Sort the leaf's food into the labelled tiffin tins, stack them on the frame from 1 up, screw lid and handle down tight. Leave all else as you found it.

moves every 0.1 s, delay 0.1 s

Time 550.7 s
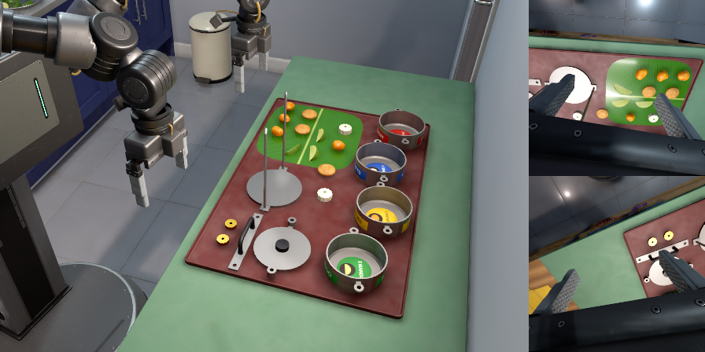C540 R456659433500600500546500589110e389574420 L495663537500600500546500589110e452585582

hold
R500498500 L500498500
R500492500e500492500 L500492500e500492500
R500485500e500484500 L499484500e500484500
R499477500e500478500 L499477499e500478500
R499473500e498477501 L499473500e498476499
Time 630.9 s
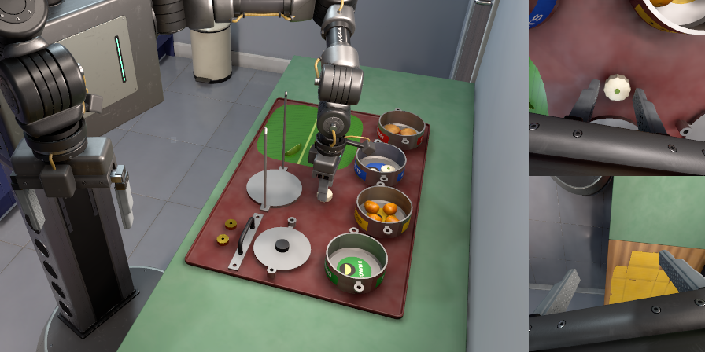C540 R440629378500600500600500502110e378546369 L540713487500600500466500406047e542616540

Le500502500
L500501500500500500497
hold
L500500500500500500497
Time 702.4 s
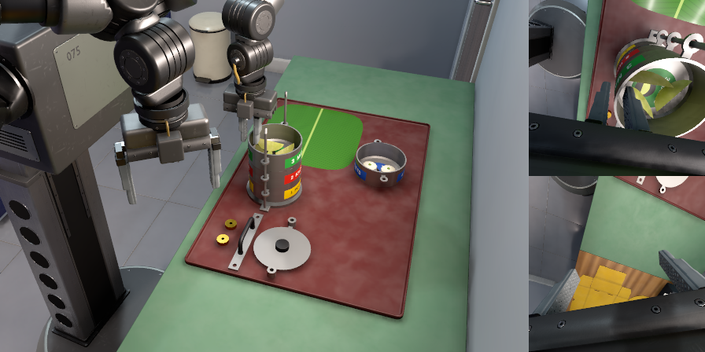C540 R469629395500600500596500529110e412547369 L495681498499600499595501470019e524583544

hold
hold
L500491500
L502482500
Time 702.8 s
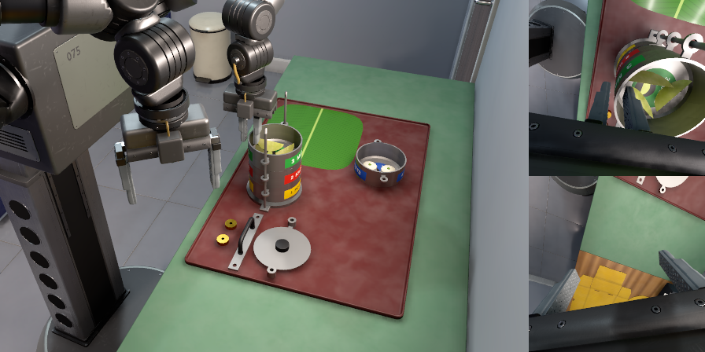C540 R469629395500600500596500529110e411547369 L495680498499600499595501470019e524582545

L509477500500499500500
L518478500501497500503
L533483499501496500500
L546489499500496500500
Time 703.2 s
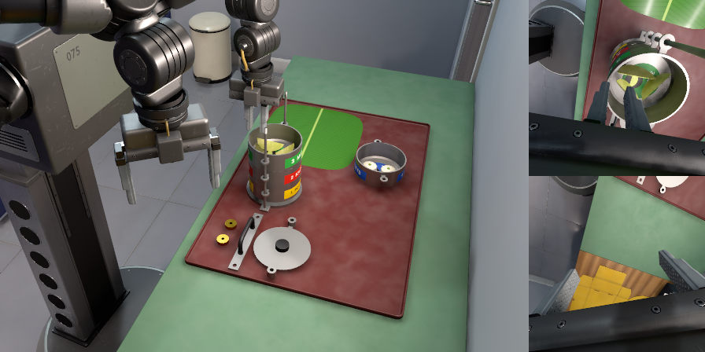C540 R469629395500600500596500529110e412547369 L502672498499600500596501473022e522577551

L553495499500495500500
L554498500500495499500e500503509
L554501501500496499500e501504504
L554503502500496499500e502506500
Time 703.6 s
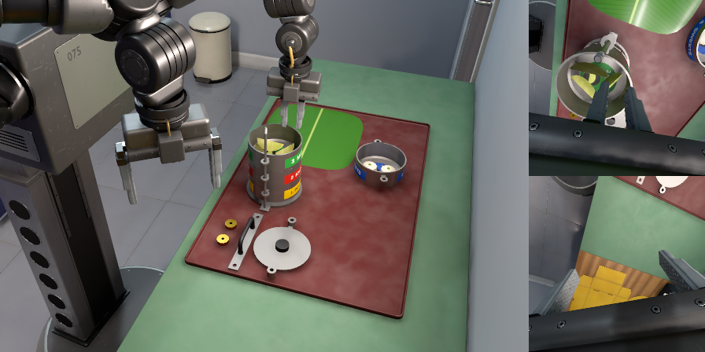C540 R469629395500600500596500529110e411547369 L524670498499600499598501479022e522579556

L553508505500496499500e504509498
L552513508500495499500
L548520513500495499500
L544526517501495499500
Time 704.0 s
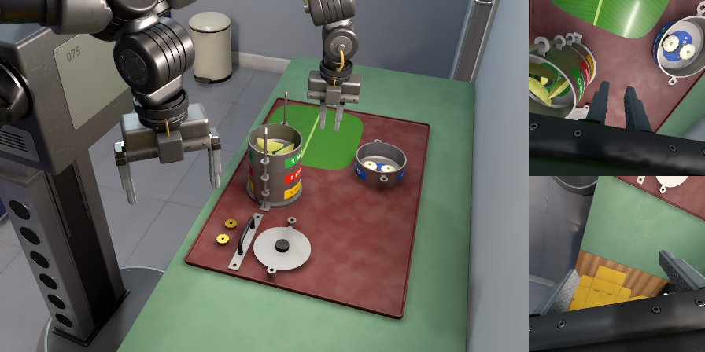C540 R469629395500600500596500529110e411547369 L545675501499600500599501486022e524583555

L538532520501496499500
L532534521500496499500
L525534519500496499500e507529506
L518530514500497499500e506528504
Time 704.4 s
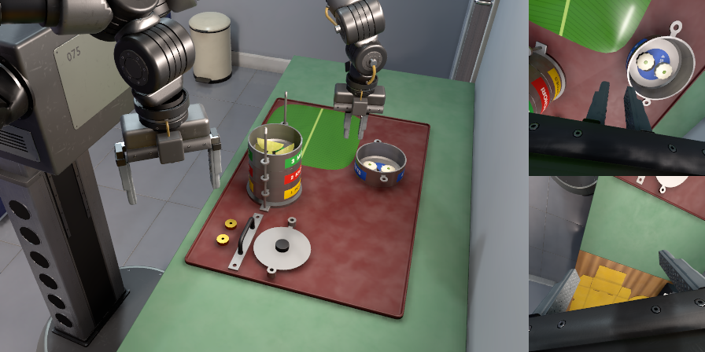C540 R469629395500600500596500529110e411547369 L558688509499600500600501491022e527594556

L509522508e504520501
L503514503e502511500
L500506500e501504499
hold
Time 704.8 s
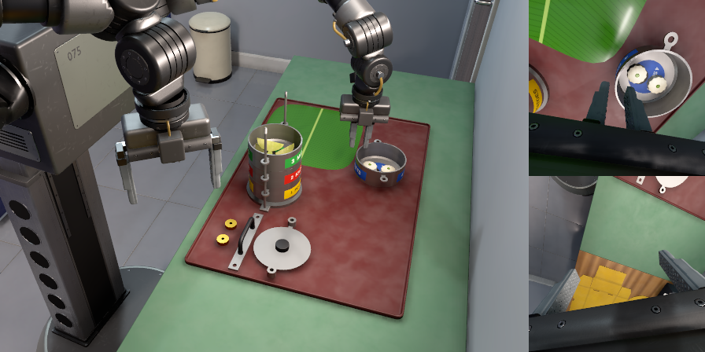C540 R469629395500600500596500529110e411546369 L561695511500600500600500493022e528599556

hold
hold
L500508500
L500516499500499500500
L499524499
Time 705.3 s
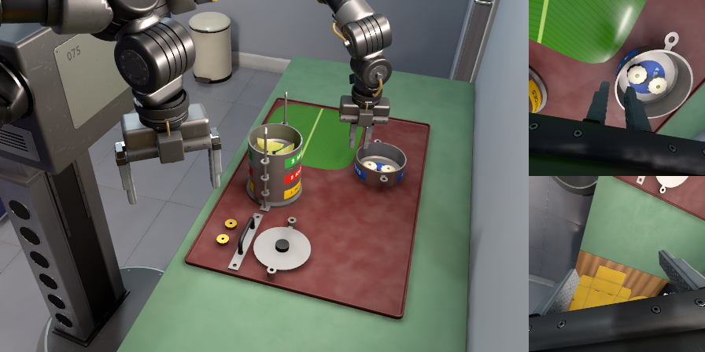C540 R469629395500600500596500529110e412546369 L561697511500600500600500493022e528601556

L500525499
L500521500
L500514500499500499500
hold
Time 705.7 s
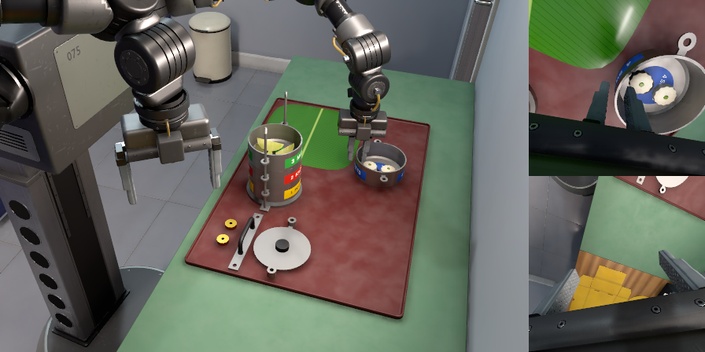C540 R469629395500600500596500529110e412546369 L561706511500600500600500493022e529607555

L500502501
hold
L500500500500500500478
hold
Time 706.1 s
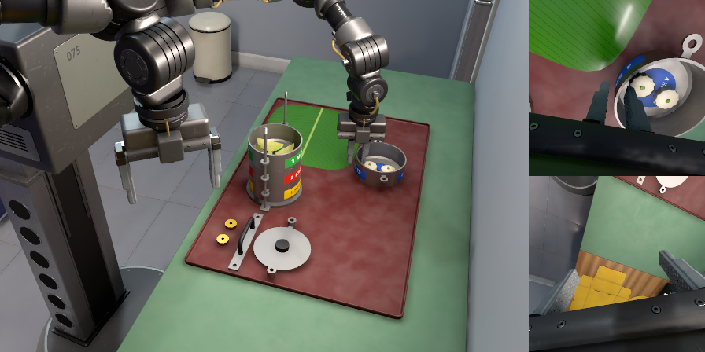C540 R469629395500600500596500529110e412546369 L561707511501600500600499493022e529608555

hold
hold
hold
hold
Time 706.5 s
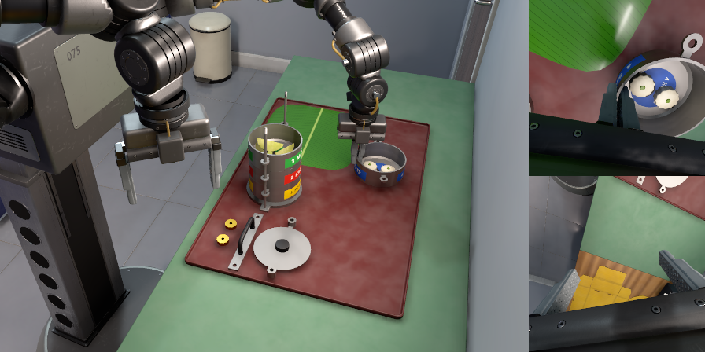C540 R469629395500600500596500529110e412546369 L561707511500600500600500493003e529608555

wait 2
L499490500
L498479499500501500500
L494465497500502500500e497476503
L487457494500503500500e495470505
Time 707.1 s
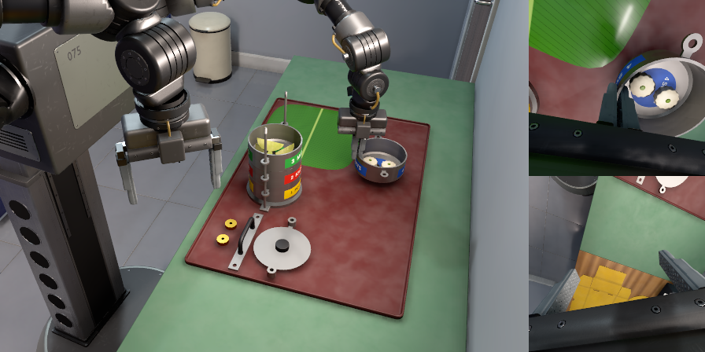C540 R469629395500600500596500529110e412546369 L560700511500600500600500492003e528603556

L479453491500503500500e493466506
L473453489500504500500e492468507
L470456488500504500500
L468457487500504500500
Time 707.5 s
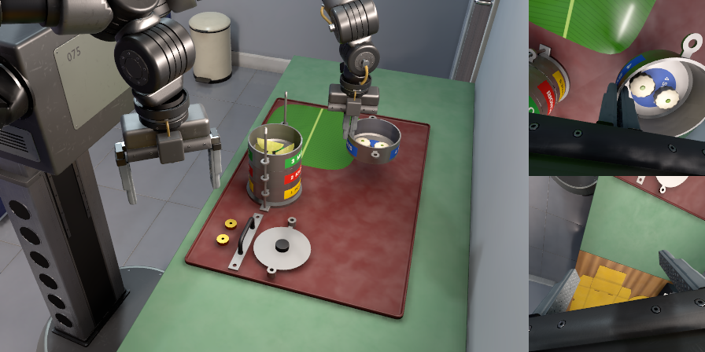C540 R469629395500600500596500529110e411547369 L550681507500600499599500487003e525590559

L466458485500504500500
L465459484500504500500e488464494
L464461485500504501500e486462492
L462461485500504501500e485465493
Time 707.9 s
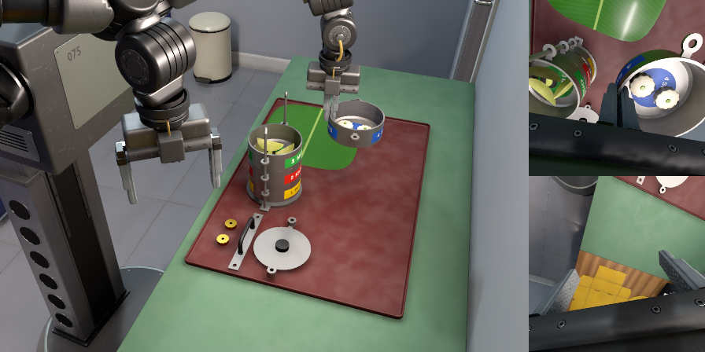C540 R469629395500600500596500529110e412546369 L536664501500600499598500482003e521576558

L460462486500504501500e486471495
L460463488500504500500e481466494
L458466491500504500500e480466495
L455470493500504500500e481472498
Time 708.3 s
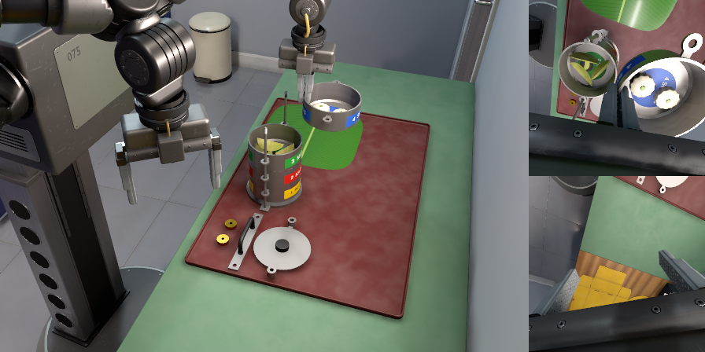C540 R469629395500600500596500529110e411547369 L520650496500600500597500476003e514563556

L451477498500504501500e486480502
L451488504500504501500e489486504
L456498508500504501500
L463508509500504501500
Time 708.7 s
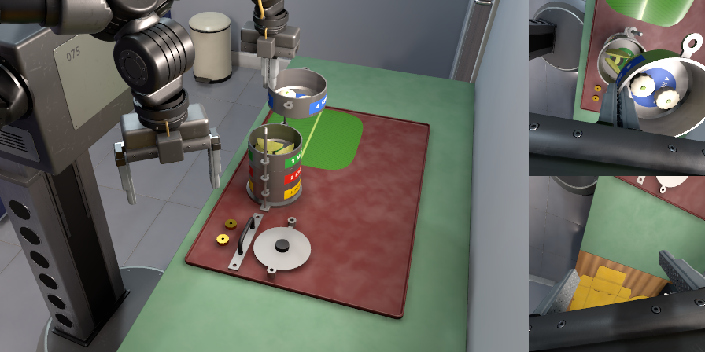C540 R469629395500600500596500529110e411547369 L501644497500600500596500471003e509557557

L477517506
L490522502
L498520500
L500513500
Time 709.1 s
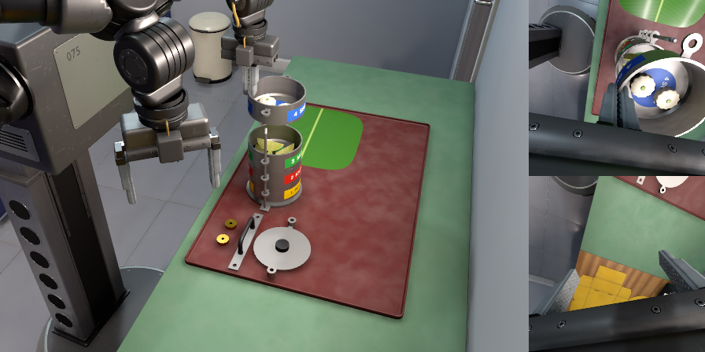C540 R469629395500600500596500529110e411547369 L495652499499600500595501469003e512560555

L500506500
hold
hold
hold
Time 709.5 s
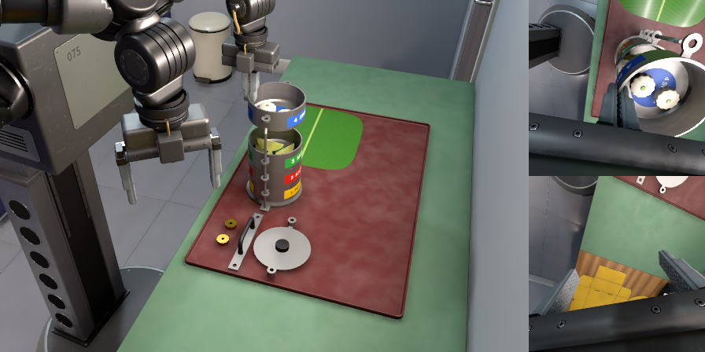C540 R469629395500600500596500529110e411547369 L495653499499600500595501469003e513561554

hold
L500504500499500499500
L499509500
L499511500499500499500
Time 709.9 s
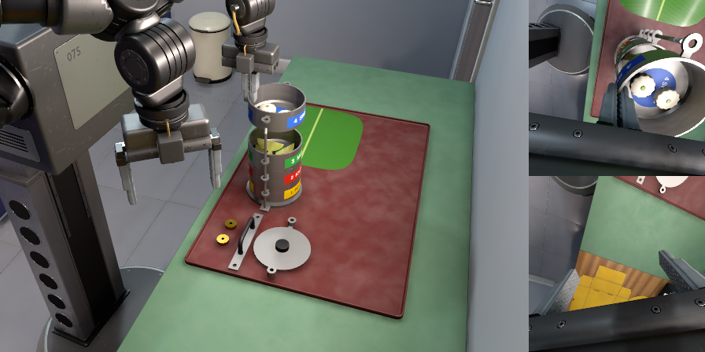C540 R469629395500600500596500529110e411547369 L495655499500600499595500469003e514563554

L500511500
L500510500
L500509500e502503496
L500505500
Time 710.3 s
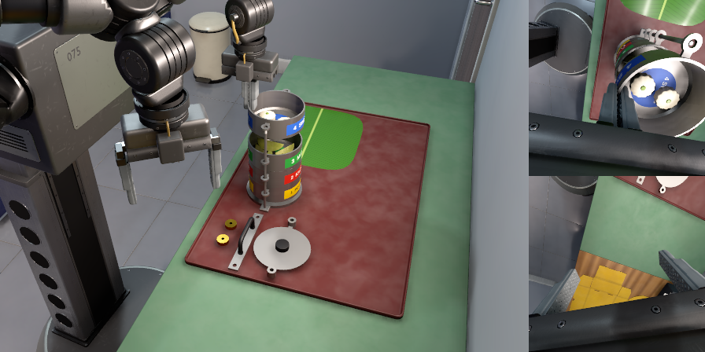C540 R469629395500600500596500529110e411547369 L495660498500600499595500469003e515565552

hold
hold
L500504500500500500500
L500509500
L500517500
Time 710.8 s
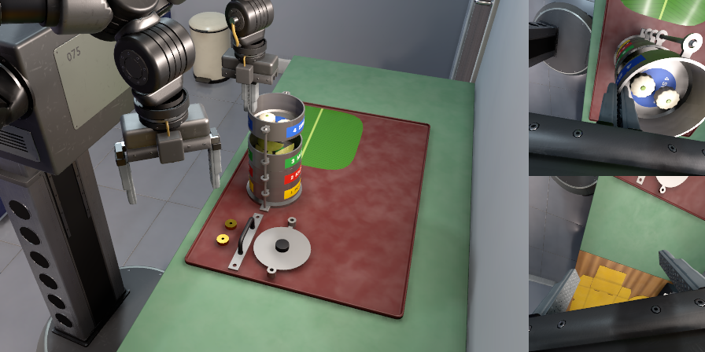C540 R469629395500600500596500529110e411547369 L495661498500600499595500469003e516567551

L500520500
L499518500
L500512500500500500516
L500506500
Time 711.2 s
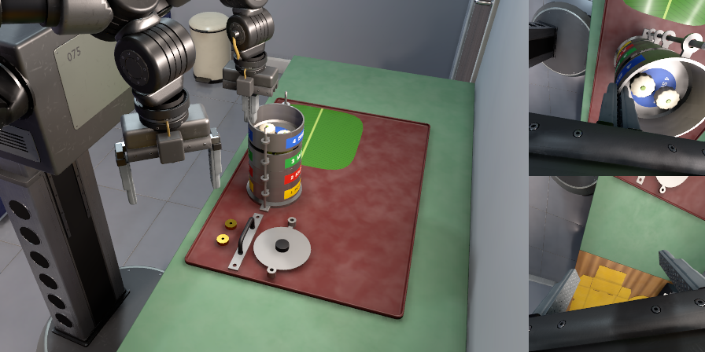C540 R469629395500600500596500529110e411547369 L495669498499600499595500469003e519572548

hold
hold
hold
hold
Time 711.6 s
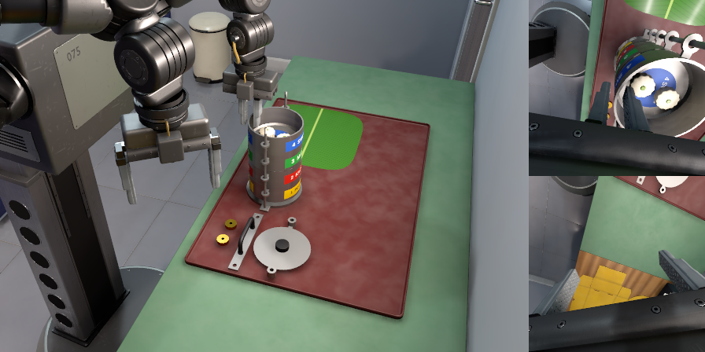C540 R469629395500600500596500529110e411547369 L495670498499600499595500469019e520573548

L500490500
L499480499500502500500
L496474490500510500500
L493477478500518500525e489480483
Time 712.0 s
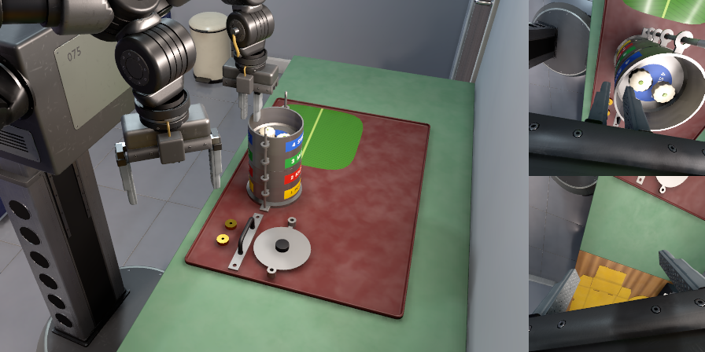C540 R469629395500600500596500529110e411547369 L494663497499600499593500464019e517568549

L489483462500524500500e489483464
L486491450500527500500
L487499443500529500500
L494505443500529500500
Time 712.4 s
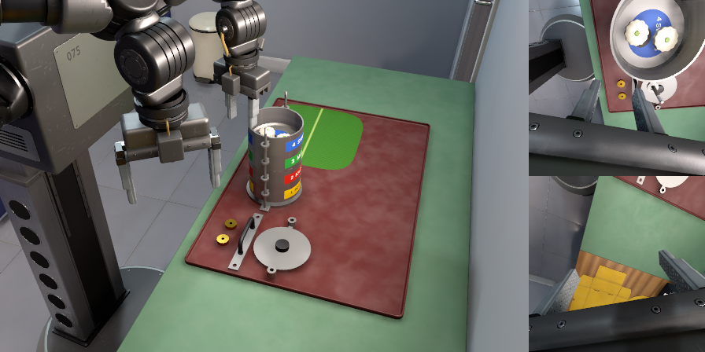C540 R469629395500600500596500529110e412547369 L490659479499600500574500432044e513564531

L505513447500530500500
L517519452499531499500e494514457
L528525457499530499500e496518464
L535529463499528500500e499521471
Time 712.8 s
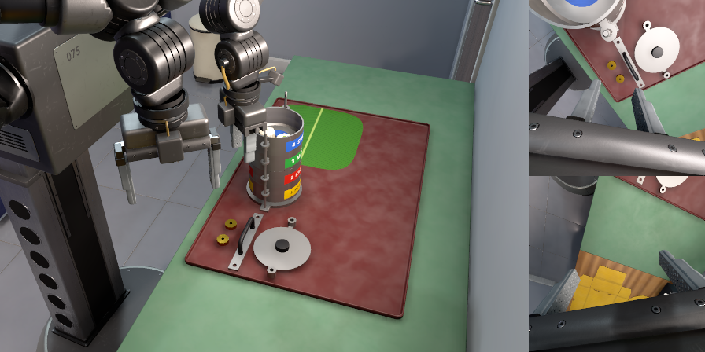C540 R469629395500600500596500529110e412546369 L495665458500600500539500408044e510569512

L537535469499528500500
L536539474499529499500
L529545480499529499500
L523549485499528499500
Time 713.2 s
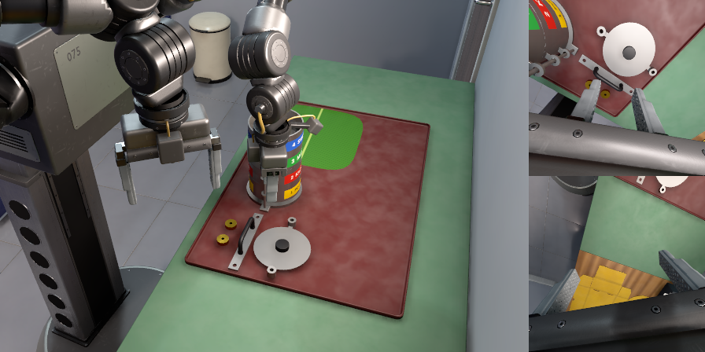C540 R469629395500600500596500529110e411547369 L508681447499600500499500400044e511581501

L515548491499525499500
L509542496500520499500
L505529499500512499500
L502519501499507500500e505519499
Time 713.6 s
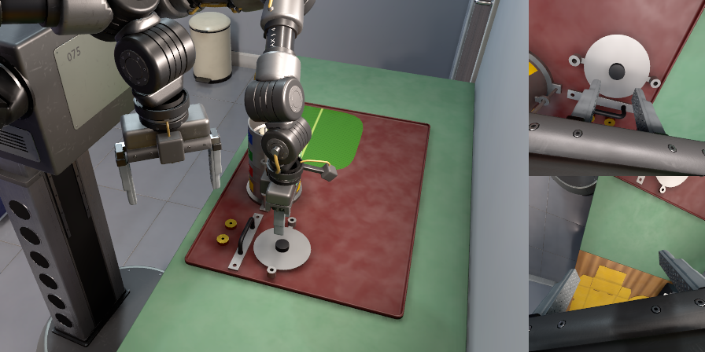C540 R469629395500600500596500529110e411547369 L512698444500600501470500404044e511592495

L501508501
hold
L500500500
hold
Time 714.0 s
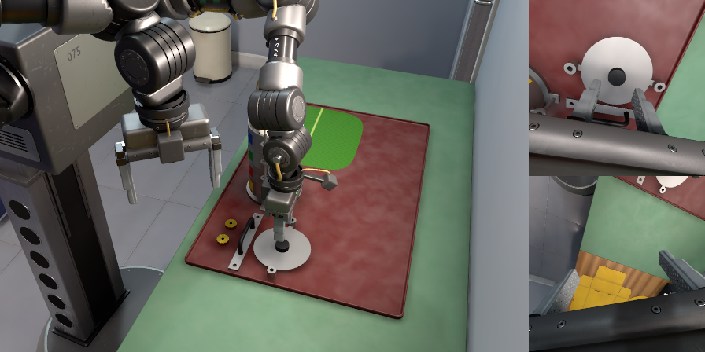C540 R469629395500600500596500529110e411547369 L513700444499600500468499405044e512595496

hold
L500508501
L500517501501500499500
L500524501e501523494
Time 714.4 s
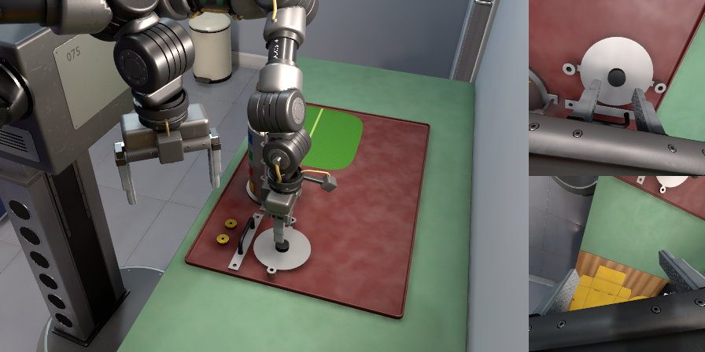C540 R469629395500600500596500529110e411547369 L512703444500600500468500405044e512598495

L500525499e503527497
L500522500500499500500e503523499
L500515501e501514499
L500507501
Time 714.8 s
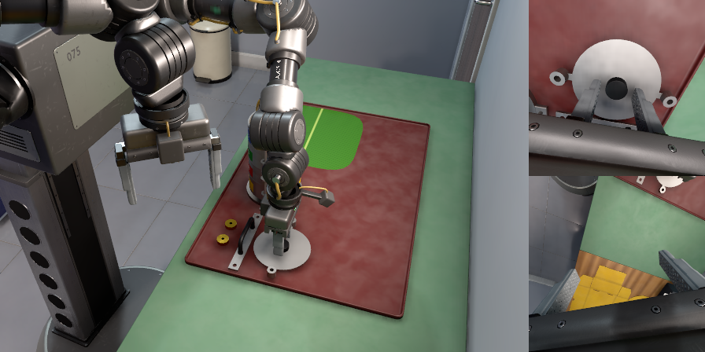C540 R469629395500600500596500529110e411547369 L512712444500600501469501405044e513606494

hold
hold
L500500500500500500460
L500500500500500500460
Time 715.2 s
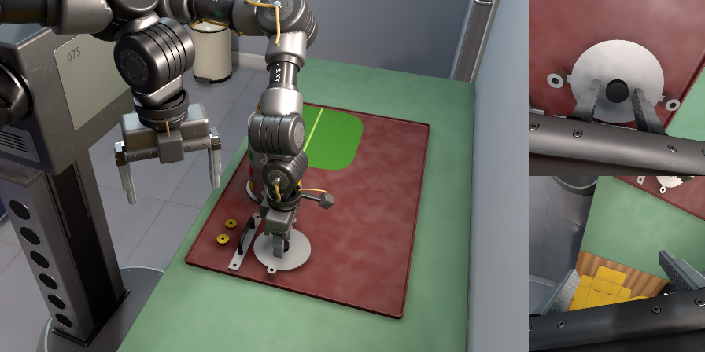C540 R469629395500600500596500529110e411547369 L512712444500600501469501405042e513607494

L500500500500500500460
L500500500500500500471
hold
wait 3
L500489501
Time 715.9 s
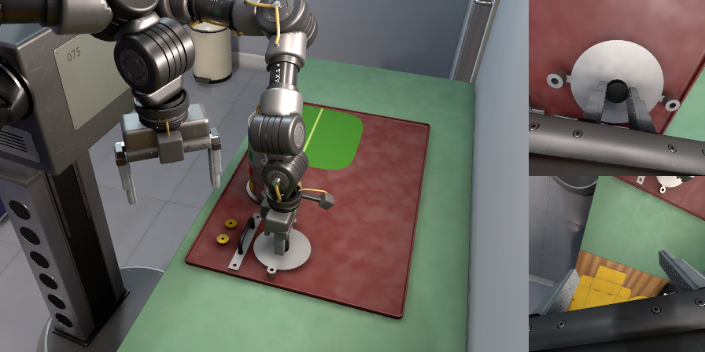C540 R469629395500600500596500529110e411547369 L513712444500600501469501405029e513607494

L500477501
L500462501
L499454501
L500446502
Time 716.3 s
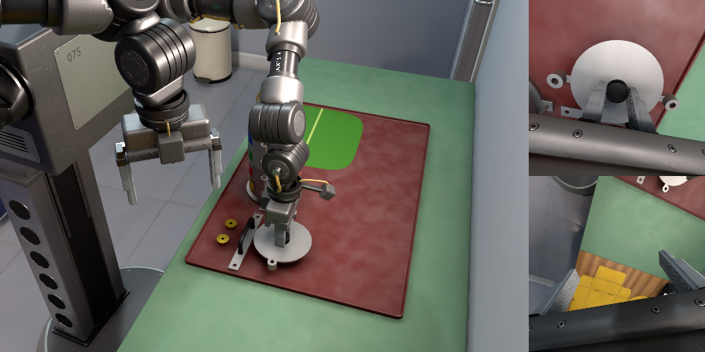C540 R469629395500600500596500529110e411547369 L513701444500600500469500405029e513597497

L500444504
L500443506
L499444509e492458516
L499443512
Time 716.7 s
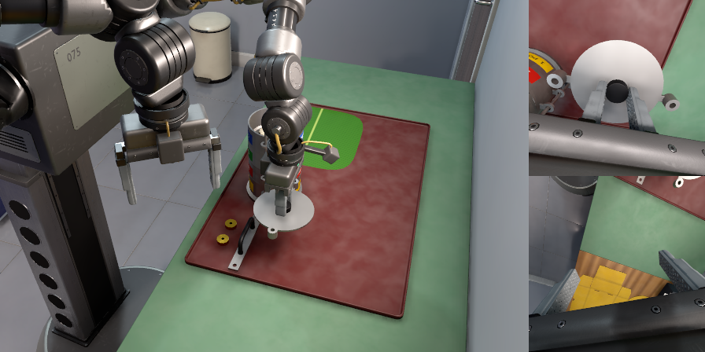C540 R469629395500600500596500529110e411547369 L513679446501600500469500405029e512580503

L499444515
L499447520
L498450526500499500500
L498458535
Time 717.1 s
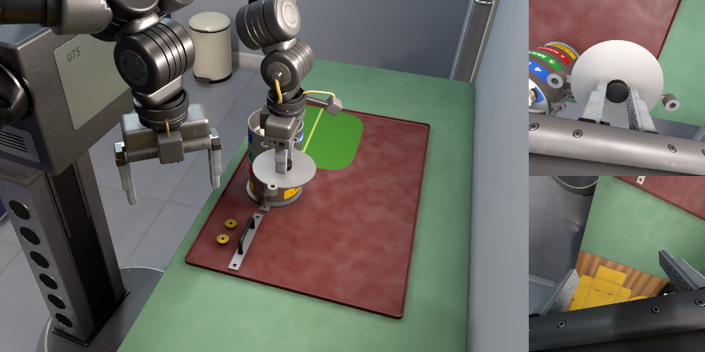C540 R469629395500600500596500529110e411547369 L512656453501600500469500405029e509565514

L497466544
L496479552e502482551
L496491556e504489553
L496500557e505496553
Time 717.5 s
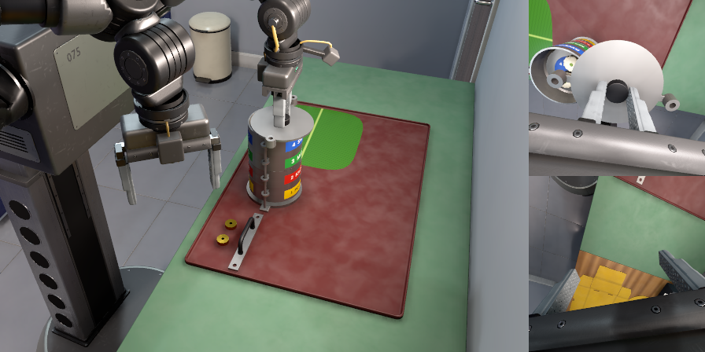C540 R469629395500600500596500529110e411547369 L511644471501600500470500405029e509558535

L497506556
L497512544
L498517530
L499517515
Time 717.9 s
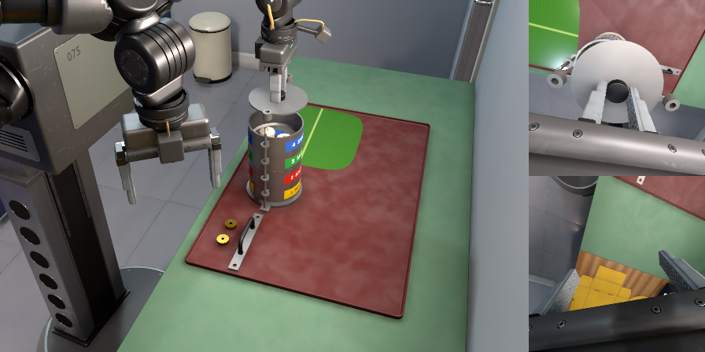C540 R469629395500600500596500529110e411547369 L509647491501600500470500405029e512560552

L499512505
L499506500
hold
hold
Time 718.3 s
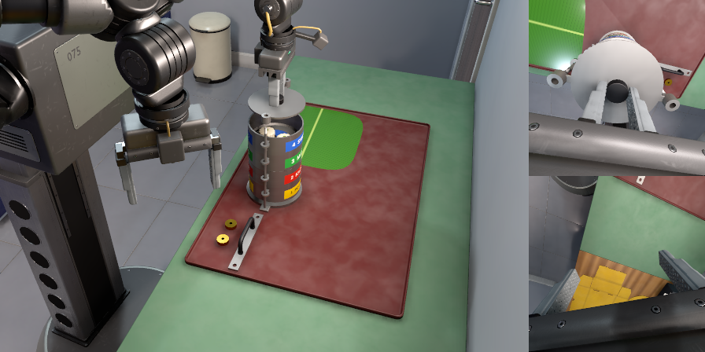C540 R469629395500600500596500529110e411547369 L509652494500600500470501405029e513562552

hold
hold
L500503500
L500506500
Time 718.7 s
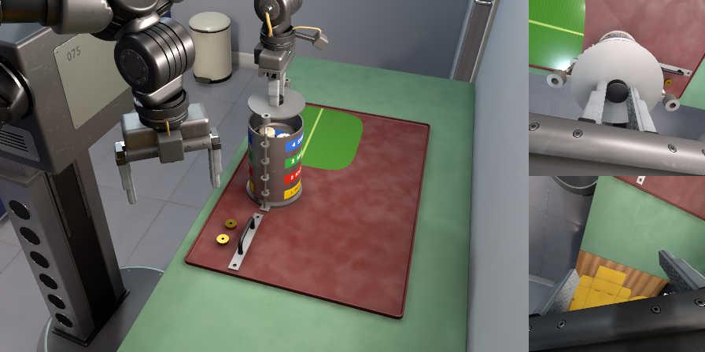C540 R469629395500600500596500529110e411547369 L509652494501600500470500405029e513562552

L500508500
L500509500
L500509500
L500507500
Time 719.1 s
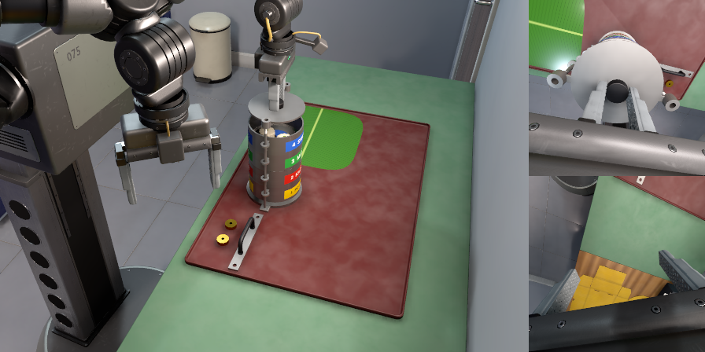C540 R469629395500600500596500529110e411547369 L509655494500600500470500405029e515565552

L500504500
hold
hold
hold
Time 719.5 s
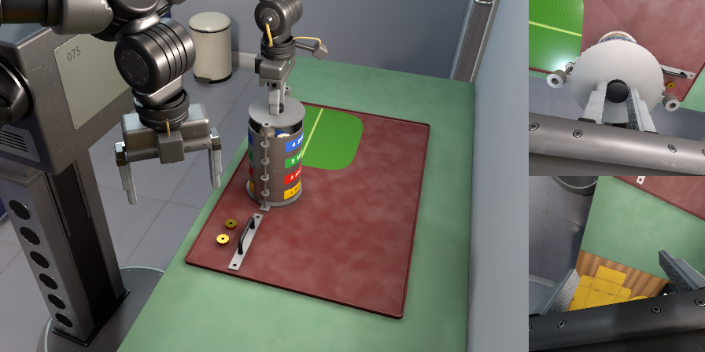C540 R469629395500600500596500529110e411547369 L509657494501600500470500405029e516565551

L499499500
L499499500500500501500
L499500500
L500502500
L500504500
L500505500
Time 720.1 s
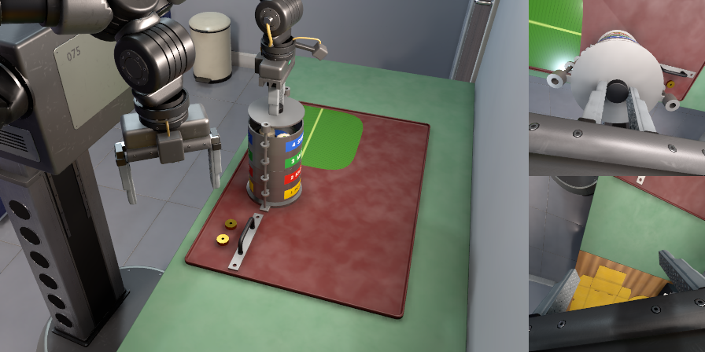C540 R469629395500600500596500529110e411547369 L509657494500600500470500405029e516566551

hold
hold
hold
L499505500500500499500
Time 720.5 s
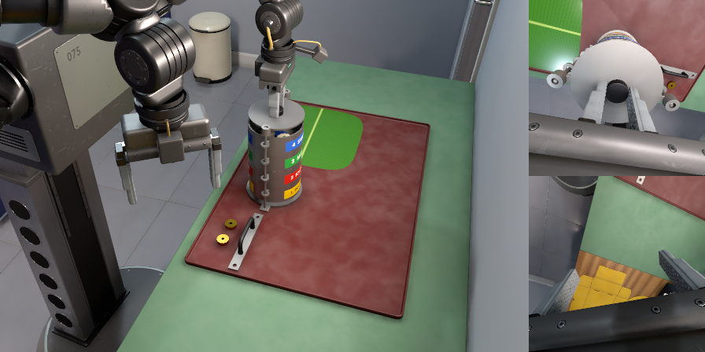C540 R469629395500600500596500529110e411547369 L509658494500600500470500405029e516567551

L500511500e502504496
L500513500e503505496
L500510500500500500511
hold
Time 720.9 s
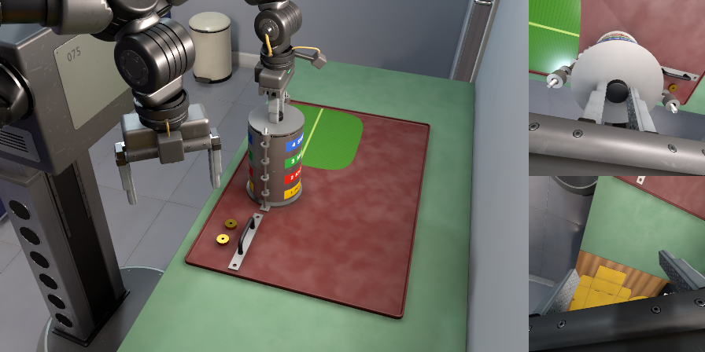C540 R469629395500600500596500529110e411547369 L509663494500600500470501405029e517569549

hold
L500500500
hold
hold
hold
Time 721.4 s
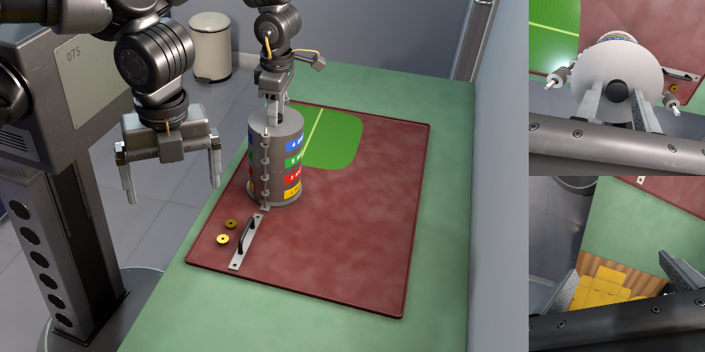C540 R469629395500600500596500529110e411547369 L509663494500600500470501405040e518569549

L500490500500501500500
L499480499500503500500
L496472491500511500500
L492471481500520500489
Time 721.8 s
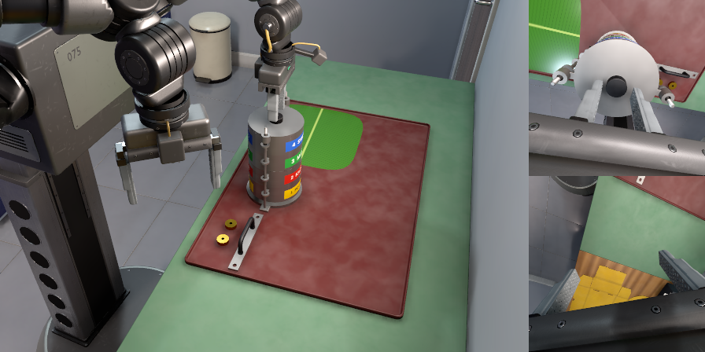C540 R469629395500600500596500529110e411547369 L509657493500600500464500407040e515565550

L488477466500527500500
L484486455500529500500e488486457
L482496448500529500500e488491449
L481502447500527500500
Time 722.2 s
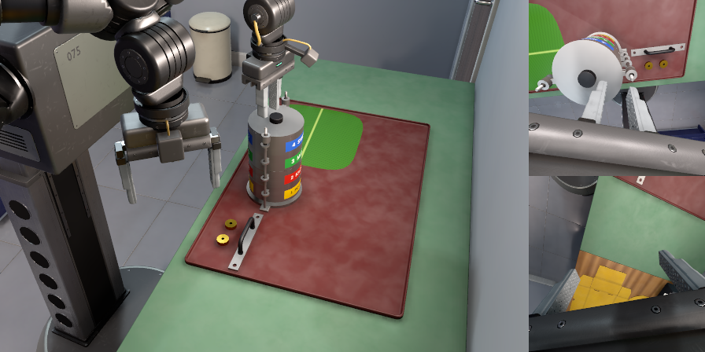C540 R469629395500600500596500529110e411547369 L503650476501600500431501428029e510559534

L482511450500527500500
L483520454500529500500
L486532461499531501500
L489541468499532501500
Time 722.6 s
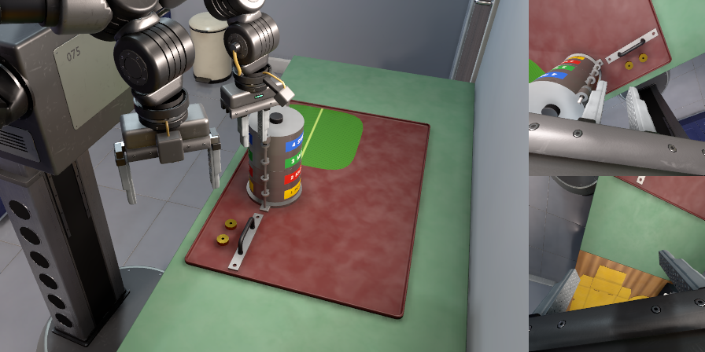C540 R469629395500600500596500529110e411547369 L496658457500600501408501462029e507564513

L491548476499531500500e499527464
L494551483499530500500e500528469
L496552489499528500500
L497552493500526500500
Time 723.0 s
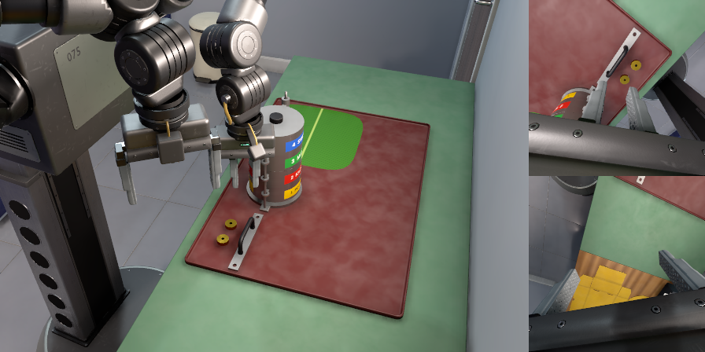C540 R469629395500600500596500529110e411547369 L493678449500600500400500504029e507575500

L499547496500522500500
L500536498499517500500
L500525500499511500500
L499516501499506500500
